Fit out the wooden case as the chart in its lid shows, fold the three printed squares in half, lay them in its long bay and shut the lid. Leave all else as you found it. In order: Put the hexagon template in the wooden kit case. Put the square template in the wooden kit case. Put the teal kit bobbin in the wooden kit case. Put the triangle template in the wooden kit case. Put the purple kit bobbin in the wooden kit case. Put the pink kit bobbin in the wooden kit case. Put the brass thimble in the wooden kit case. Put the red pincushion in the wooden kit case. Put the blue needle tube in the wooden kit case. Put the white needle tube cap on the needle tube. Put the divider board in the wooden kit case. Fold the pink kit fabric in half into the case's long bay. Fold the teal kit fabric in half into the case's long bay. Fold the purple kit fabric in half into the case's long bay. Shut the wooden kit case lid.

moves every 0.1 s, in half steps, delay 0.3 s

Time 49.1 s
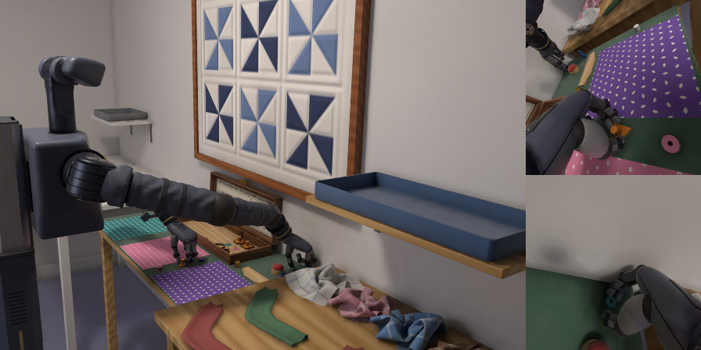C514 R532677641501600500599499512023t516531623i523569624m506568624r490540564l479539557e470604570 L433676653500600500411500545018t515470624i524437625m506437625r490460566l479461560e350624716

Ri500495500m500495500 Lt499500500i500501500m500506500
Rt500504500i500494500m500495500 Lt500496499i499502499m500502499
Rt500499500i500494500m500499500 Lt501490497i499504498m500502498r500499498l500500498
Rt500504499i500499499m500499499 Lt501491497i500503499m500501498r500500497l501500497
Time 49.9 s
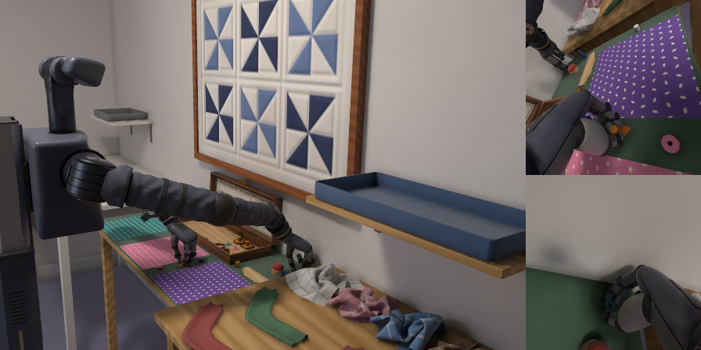C514 R532677641501600500599499512015t515530625i524560626m506561626r490540566l479539560e470604570 L432676653500600500411500545006t516465624i524445625m506443625r490460564l479461558e350624716

Rr500500497 Lr500500497l500500498
Rr500500497l500500498 Li499504498m499504498l500500498
Rr500500497l500500498 Lr500499497l500499498
Rt501508498m499496499l500500498 L502498500t501491497l500499498
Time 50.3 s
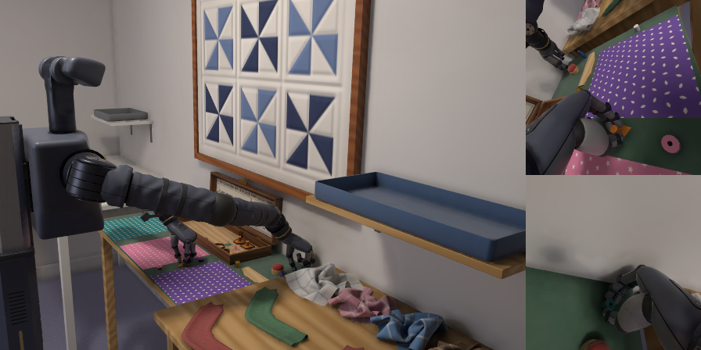C514 R532677641501600500599499512014t515533624i524562625m507562625r490540562l479540556e470604570 L432676653500600500411500545006t515464624i524444625m507443625r490460561l479460555e350624716

L502484500500498500500
Rr500501498l500501498 L502468500500494500500r499499499l500499499
L506454501500490500500m500505498
L513446505500486500500t500491497r500498499
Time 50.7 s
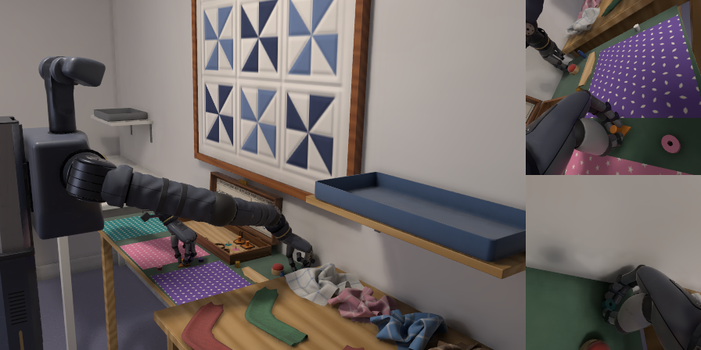C514 R532677641501600500599499512014t515533624i524561625m507561625r490540559l479540554e470604570 L433676653500600500411500545005t515464624i523444625m506444625r490459558l479460553e350624716

Ri499496499r499501499l500501499 L528452512500482500500i499505499
L545468519500478500500
L555486523500478500500i499505498
Rr500502499 L558496526500478500500t500490497
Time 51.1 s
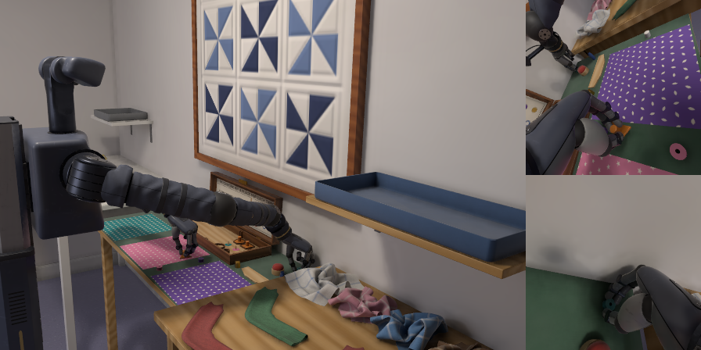C514 R532677641501600500599499512013t515533624i524561625m506561625r491541557l479541552e470604570 L434667654500600500408500539005t516464624i523444625m506444625r490458556l478458551e352622717

L558498527500478500500
L558498527500478498500
L558498526500478498500
L558500526500478500500
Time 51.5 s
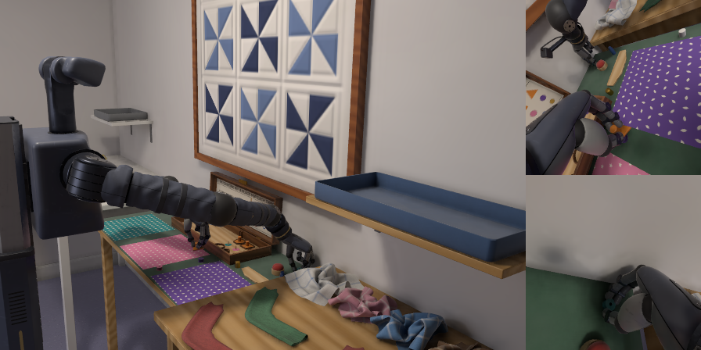C514 R532677641501600500599499512013t515533624i524561625m506561625r490542556l478542551e470604570 L445663659500600500403500523005t515464624i523445625m506444625r490457556l478458551e359622715

L558500526502480500500e540494483
L558500526502480498500e540492483
L558498527500478498500
L558498526500478500500
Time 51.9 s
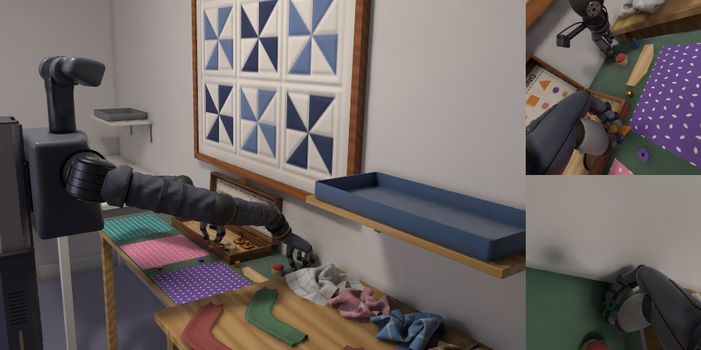C514 R532677641501600500599499512013t515533624i524561625m506561625r490543556l478542551e470604570 L459663664500600499400500506005t515464624i523444625m506444625r490457556l478458551e367623711

L558498526500478500500
L558500526500478498500
L558500527500478498500
L558502527502478498500
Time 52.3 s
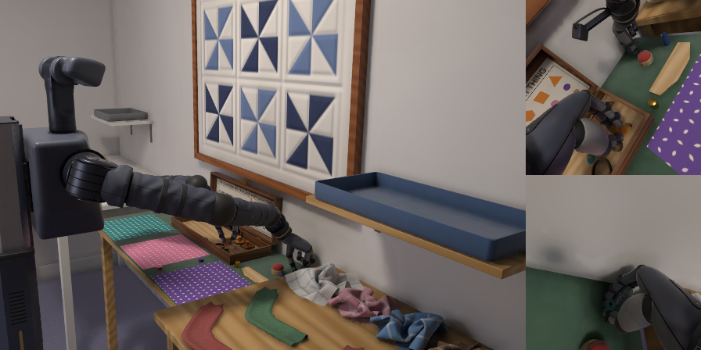C514 R532677641501600500599499512013t515533624i524561625m506561625r490543556l478542551e470604570 L470663669500600500400500492005t515464624i523444625m506444625r490457556l478458551e376622706

Rt500507498 L554512527502484498500
L550522524500492500500
L542530524500496500500
L533534521
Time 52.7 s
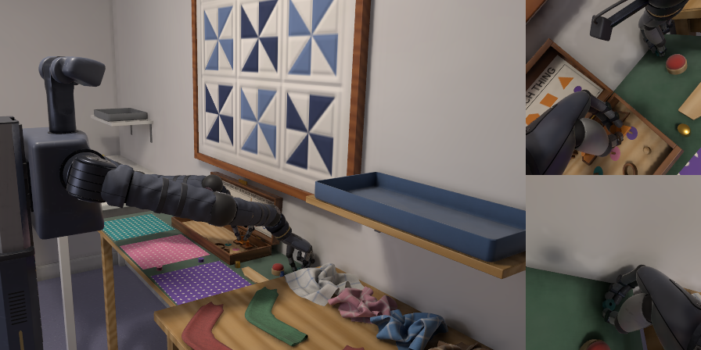C514 R532677641501600500599499512013t515533624i524561625m506561625r490543556l478542551e470604570 L485663676500600500404500473005t515464624i523444625m506444625r490457556l478458551e386620699

L518532512
L507524503
Rt500508498 L500514500
Ri499495499 L500504500500500498500
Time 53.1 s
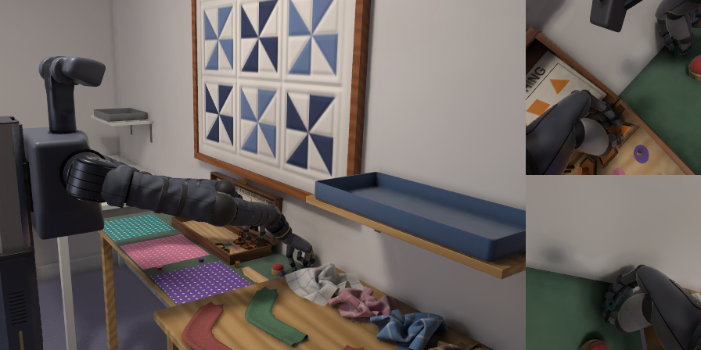C514 R532677641501600500599499512013t515533624i524561625m506561625r490543556l478542551e470604570 L494669681499600499405499469005t515464624i523444625m506444625r490457556l478458551e392619693

Rm500495498
hold
Rt502509497
L498500500500504500500
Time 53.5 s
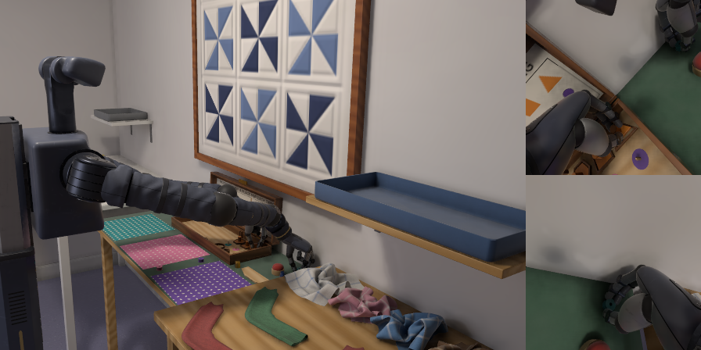C514 R532677641501600500599499512013t514533624i523561625m506561625r490543556l478542551e470604570 L495672681500600500405500470005t515464624i523445625m506444625r490457556l478458551e393620691

Rt502510497 L498502500500508500500
Ri499495498 L500502500500508500500
L500502500500508500500
hold
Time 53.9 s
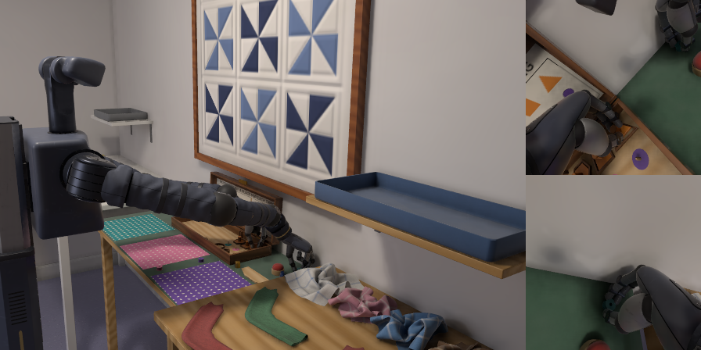C514 R532677641501600500599499512013t514533624i523561625m506561625r490543556l478542551e470604570 L495672681500600500405500470005t515464624i523445625m506444625r490457556l478458551e393620691

hold
hold
L500502500
L500504500
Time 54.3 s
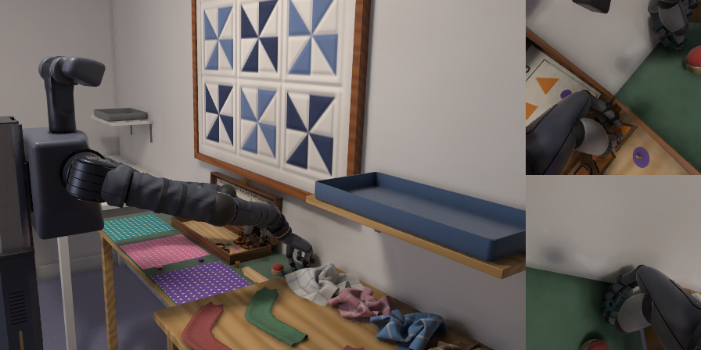C514 R532677641501600500599499512013t515533624i523561625m506561625r490543556l478542551e470604570 L495673681500600500403500476005t515464624i523445625m506444625r490457556l478458551e392620692

hold
L500506500
L500508500
hold
L502506502
Le504494503
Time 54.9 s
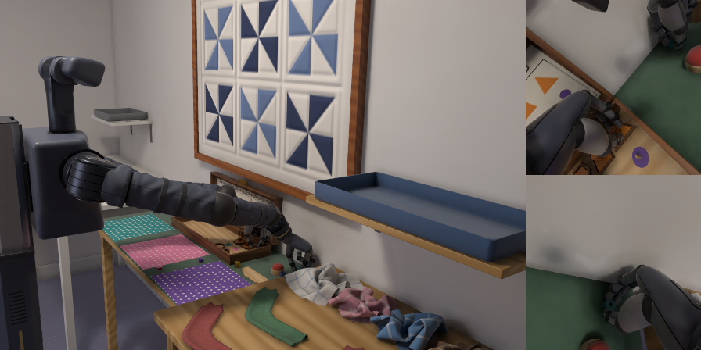C514 R532677641501600500599499512013t515533624i523561625m506561625r490543556l478542551e470604570 L495673681500600500403500476005t515464624i523445625m506444625r490457556l478458551e392620692

L500500500500500500500
L502500502e501504496
hold
hold
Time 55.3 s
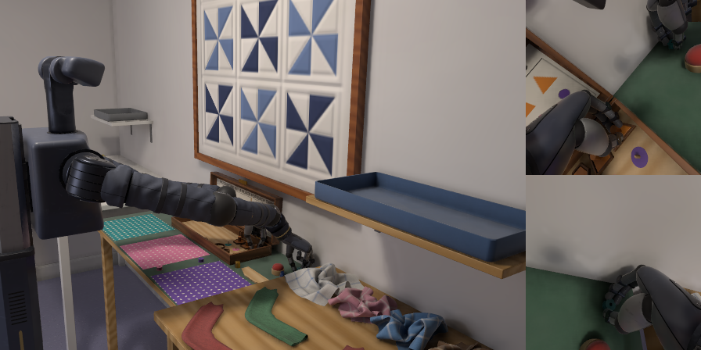C514 R532677641501600500599499512013t515533624i523561625m506561625r490543556l478542551e470604570 L495674681501600500403501476005t515464624i523445625m506445625r490457556l478458551e392620692

hold
hold
L500500500
hold
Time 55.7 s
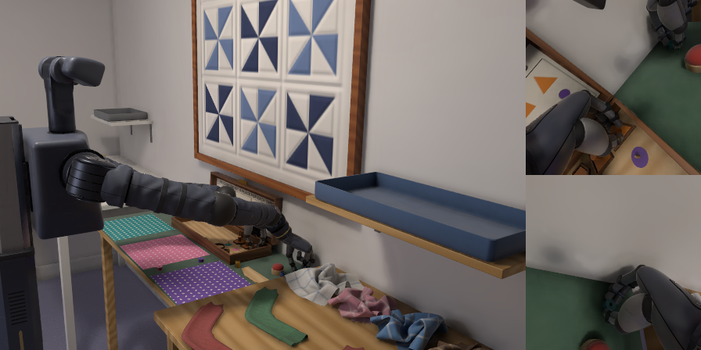C514 R532677641501600500599499512013t515533624i523561625m506561625r490543556l478542551e470604570 L495674681501600500403501476005t515464624i523445625m506445625r490457556l478458551e392621692

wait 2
Li499504499
Lt500495498i500502499m500502499
L500502502t500501500i500500499m500499500
L500502502500500502500t500502500i500498500m500498500
Lt500502500i500497500m500496500
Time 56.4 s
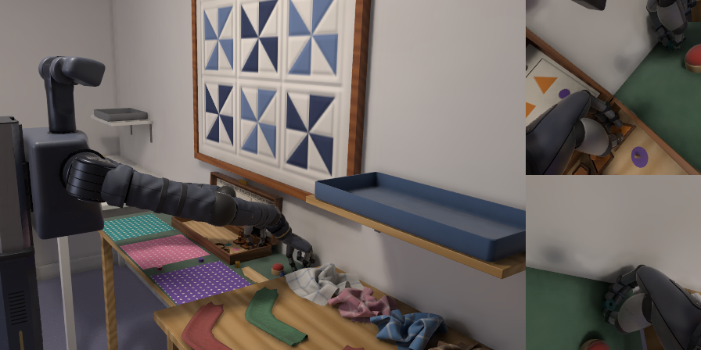C514 R532677641501600500599499512013t515533624i523561625m506561625r490543556l478542551e470604570 L495674681501600500403501476005t515464624i523445625m506444625r490457556l478458551e392621692

Lt500502500
Li500498500
L500500502
Lt500499500m500495502
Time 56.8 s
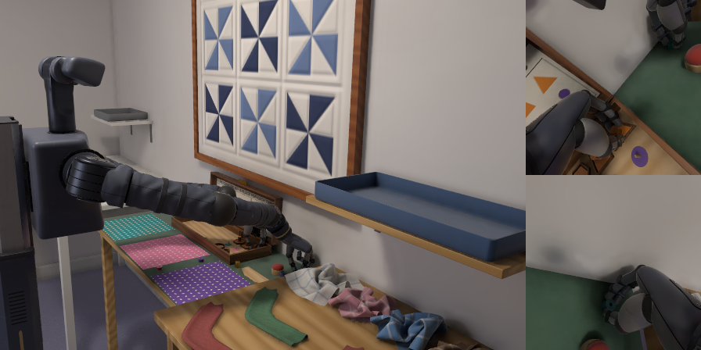C514 R532677641501600500599499512013t515533624i523561625m506561625r490543556l478542551e470604570 L495674681500600500403500476009t515467624i524443625m506444624r490457556l478458551e392621692

L500496502m500495502
L500492502500500498500m500494502
L498488500501500494500
L498484500502500492500m500496501
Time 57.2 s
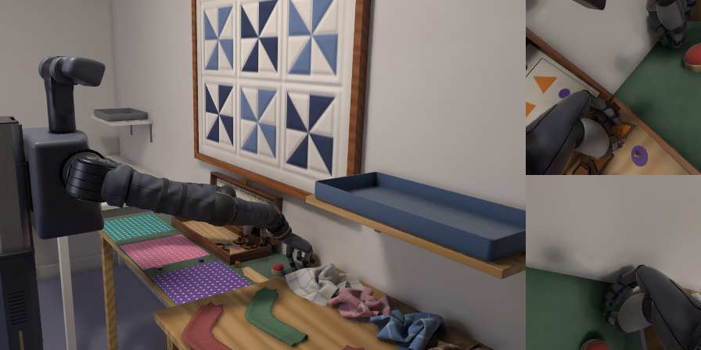C514 R532677641501600500599499512013t515533624i523561625m506561625r490543556l478542551e470604570 L494674681500600500403500476011t515468624i524441625m506444624r490457556l478458551e392621692

L496478497501500494500
L493472495t500501500i500498501r500502503l500502504
L482468490t500509500i500490501m500492500r500502506l500501503
L466466485t500510500i500489500m500491499r500501504l500501506
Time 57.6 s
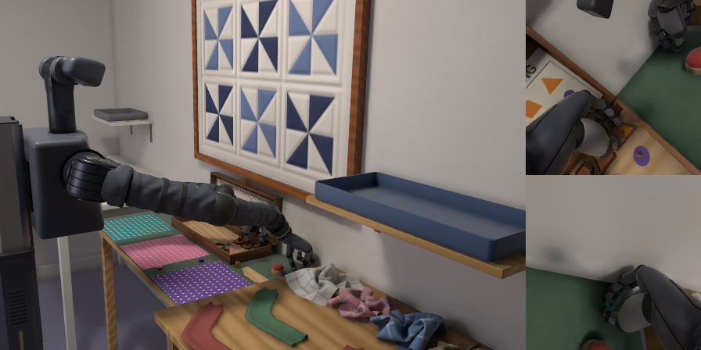C514 R532677641501600500599499512013t515533624i523561625m506561625r490543556l478542551e470604570 L494672681503600501403503476013t515467624i524441625m506439626r490457556l478458551e390621694

L452472483i500491500r500500502l501501504
L447478480i500496500r500500502l501501504
L445486479500504500500
L443492479500512502500t500501500r500500502e462502529
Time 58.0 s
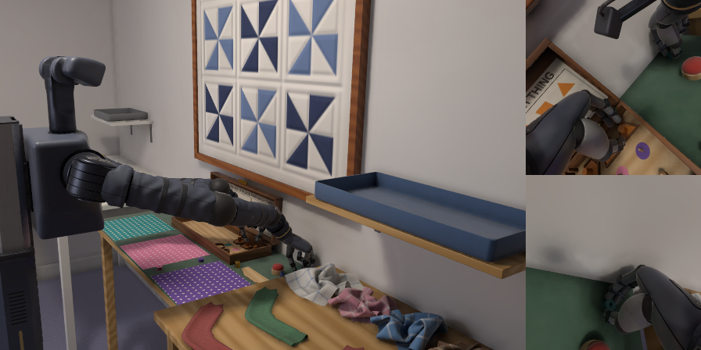C514 R532677641501600500599499512013t515533624i523561625m506561625r490543556l478542551e470604570 L490664679505600501403505476027t515474624i524433625m506432626r490459561l478460555e387621697

L443496479499518504500r500500502l500500501
L443500479499522504500
L443504479499524504500r499500502
L443504479499522504500
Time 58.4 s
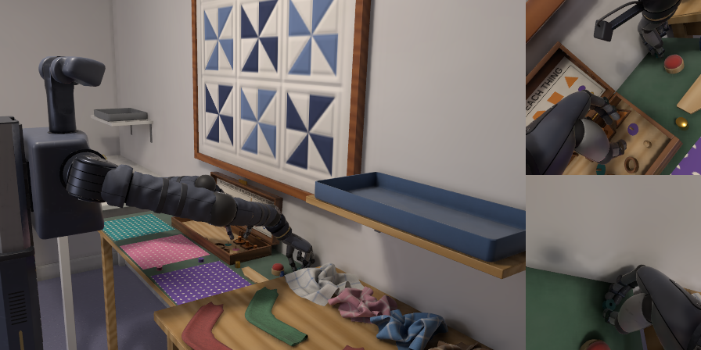C514 R532677641501600500599499512013t515533624i523561625m506561625r490543556l478542551e470604570 L480661676506600501403506478033t515477624i524429625m506429625r490459563l479461559e378623703

L445502479499522504500r500501501
L443502479499522506500
L445508479499520504500
L449518480500518502500
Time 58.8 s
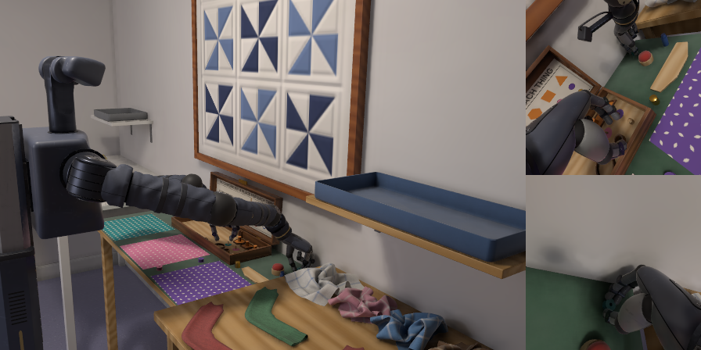C514 R532677641501600500599499512013t515533624i523561625m506561625r490543556l478542551e470604570 L465661670503600501400503496034t515478624i524429625m506429625r490459565l479461560e370623709

L455528479500512502500
L465536483
L474534487
L483524491
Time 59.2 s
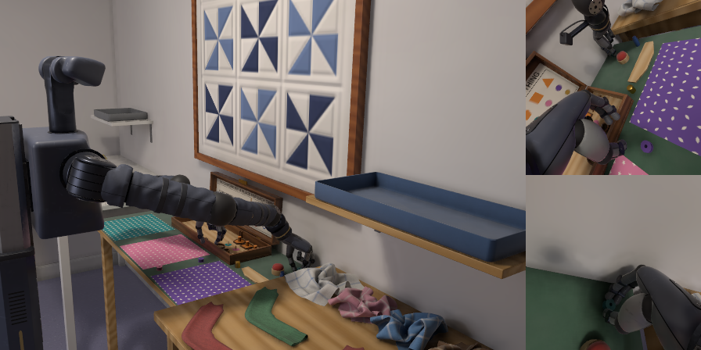C514 R532677641501600500599499512013t515533624i523561625m506561625r490543556l478542551e470604570 L453663666501600500401501512034t515478624i524429625m506429625r490460566l479461560e361624713

L491514494
hold
hold
hold
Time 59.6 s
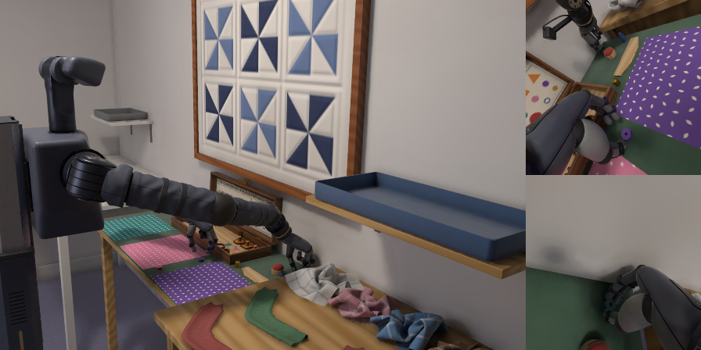C514 R532677641501600500599499512013t515533624i523561625m506561625r490543556l478542551e470604570 L447670663500600500401500514034t515478624i524429625m506429625r490460566l479461560e356627712

L502506500
L502512500
L500516500e500500502
L500518500
L500520500
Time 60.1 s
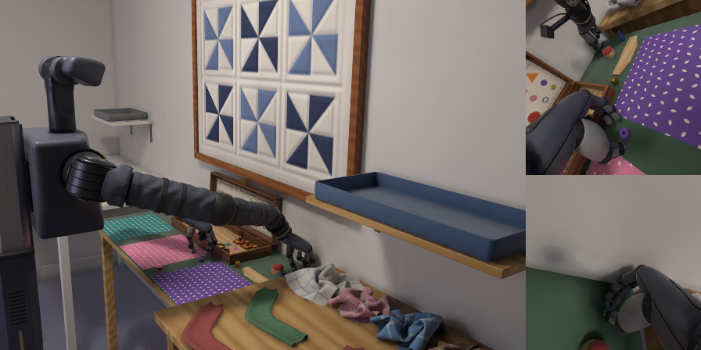C514 R532677641501600500599499512013t515533624i523561625m506561625r490543556l478542551e470604570 L447671663500600500401500513034t515478624i524429625m506429625r490460566l479461560e356628712

L500518498
L500514500
L500508500
L500504500
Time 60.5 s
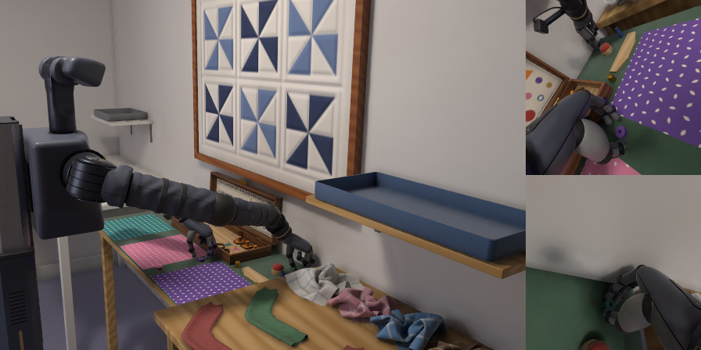C514 R532677641501600500599499512013t515533624i523561625m506561625r490543556l478542551e470604570 L447675663500600500401500514034t515478624i524429625m506429625r490460566l479461560e356628712

hold
hold
hold
Lt500495500i500505500m500504500
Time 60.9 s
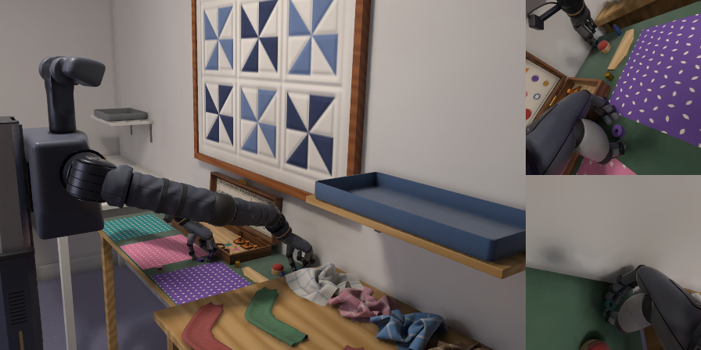C514 R532677641501600500599499512013t515533624i523561625m506561625r490543556l478542551e470604570 L447677663500600500401500513034t515478624i524429625m506429625r490460566l479461560e356629711

hold
Lt500495500i500505500m500504500
Lt500496500i500505500m500504500
Lt500496500i500505500m500504500
Lt500496500i500505500m500504500
Lt500496500i500505500m500504500
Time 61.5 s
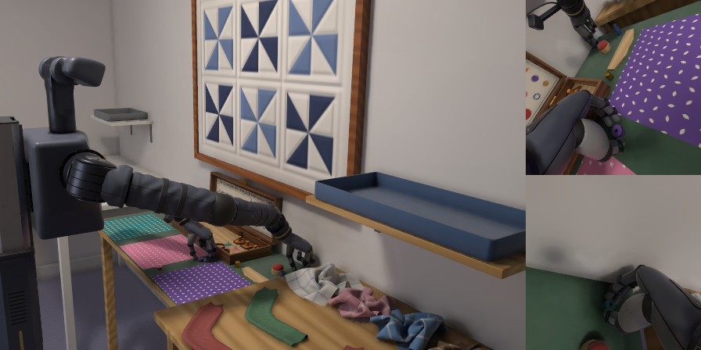C514 R532677641501600500599499512013t515533624i523561625m506561625r490543556l478542551e470604570 L447677663500600500401500514025t515473624i524434625m506433625r490460566l479461560e356629711

Lt500496500i500505500m500504500
Lt500501500i500502500m500504500
Lt500496499i500502499m500501500
Lt500491497i499504498m500502498r500499498l500500498
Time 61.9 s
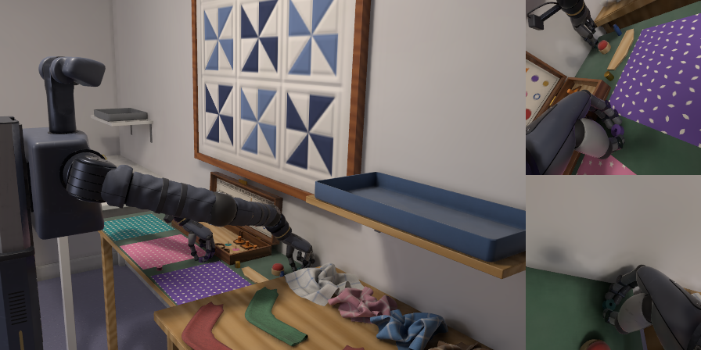C514 R532677641501600500599499512013t515533624i523561625m506561625r490543556l478542551e470604570 L447677663500600500401500514015t515469625i524440626m506437625r490460566l479461560e356629711

Lt501488496m500502498r500500497l501500497
Lm500503498r500500497
Rt503509498m500495498 Li499506498m500505498r500500497l501499497
Lt501491498r500500497
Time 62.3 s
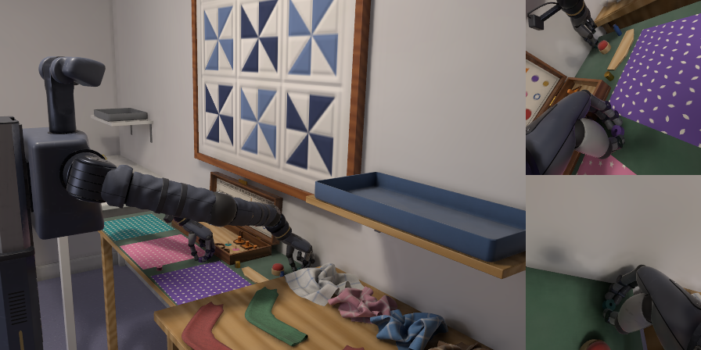C514 R532677641501600500599499512013t515533624i523561625m506561625r490543556l478542551e470604570 L447677663500600500401500514013t515468624i524441625m506439625r490460565l479461559e356629711

Lr500500497l500500498
Lr500500497l500500498
Rt500507498i499496499m500497499 L500492500t501490497l500500498
L502478500500498500500t502489497r500499498l500499498
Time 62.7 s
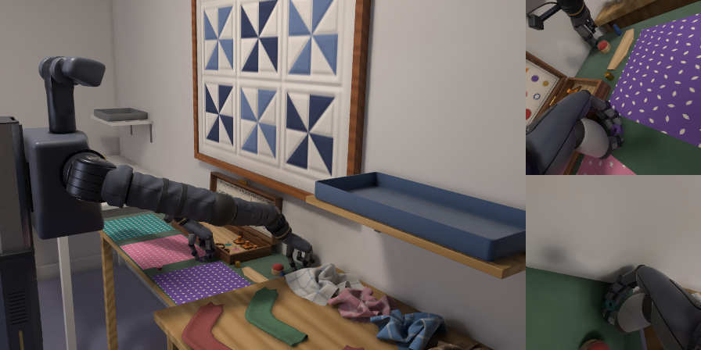C514 R532677641501600500599499512013t516533624i523561625m506561625r490543556l478542551e470604570 L447677663500600500401500514012t515467624i524441625m506438625r490460561l479460555e356629711

Rr500500501 L506460501500494500500l500499498
L508446502500492500500
L519446506500488502500r499499499l500499499
L537456511500482502500
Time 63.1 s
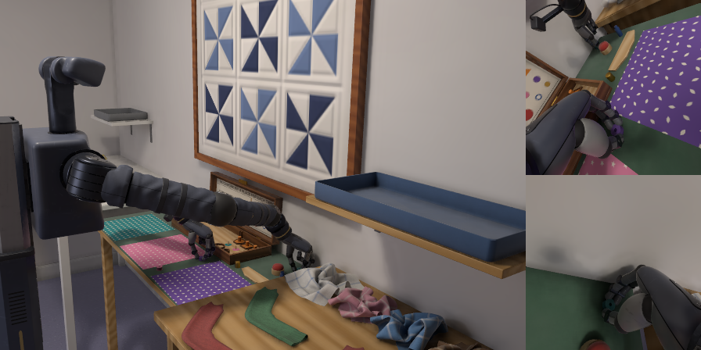C514 R532677641501600500599499512013t516533624i523561625m506561625r490543556l478542551e470604570 L447675663500600500401500513012t515467624i524441625m506439625r491460558l479460553e356629711

L550472516500478500500
L558488517500476500500r500499499
L559498520500474500500
L561500520500476498500
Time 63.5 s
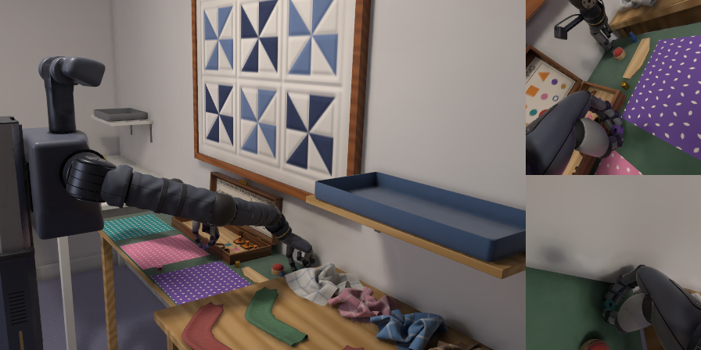C514 R532677641501600500599499512013t516533624i523561625m506561625r490543556l478542551e470604570 L450665664500600500400500505012t515467624i524441625m506439625r490459557l478459551e362626711

L561500520500476498500e547492477
L561500520500476500500
Rt499507498 L559500520502476500500
L559504520502474498500
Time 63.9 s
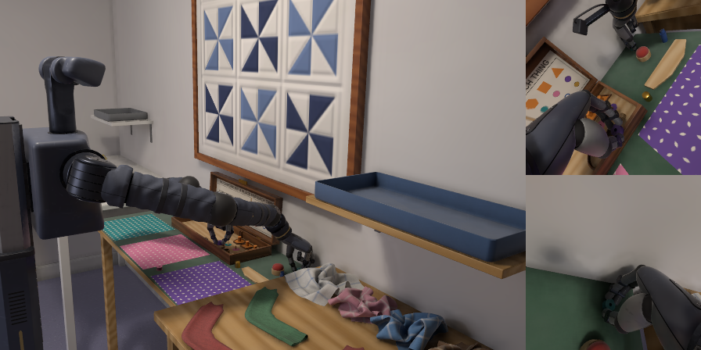C514 R532677641501600500599499512013t516533624i523561625m506561625r490543556l478542551e470604570 L465663668500600500401500485012t515467624i524441625m506439625r490458556l478458551e372626706

L552516518500480498500
L538532513
L523534508
L509530504
